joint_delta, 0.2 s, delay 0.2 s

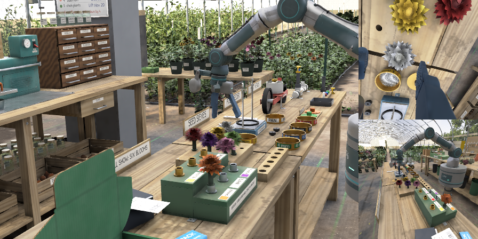R joints 35 55 71 1 49 76, 614 -402 161, 9 -4 -100, 92 -37 9, 90. Torso joints 271. Base. Camera 642 1566 613, 6 -97 -23, -100 -6 -3

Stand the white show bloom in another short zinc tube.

R503517502501482496500 B500500500
